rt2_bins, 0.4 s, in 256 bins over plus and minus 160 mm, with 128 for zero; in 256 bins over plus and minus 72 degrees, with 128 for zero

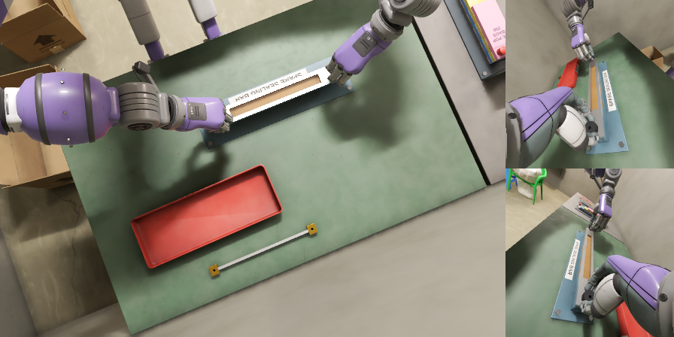R 438 -13 72, 0 -1 -100, 29 96 -1, 19, tips 16 29 124, 21 63 125, 4 64 124, -13 60 122. L 439 305 73, 0 0 -100, -34 94 0, 20, tips 15 -30 123, 21 -64 124, 4 -66 124, -12 -62 122. Base. Camera 649 -2 933, -8 4 -100, 38 92 1

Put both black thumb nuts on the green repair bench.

0 128 127 128 129 128 188 243 128 128 128 128 128 128 128 128 128 128 128 128 128 128 128 128 129 188 242 128 128 128 128 128 128 128 128 128 128 128 128 128 128 128
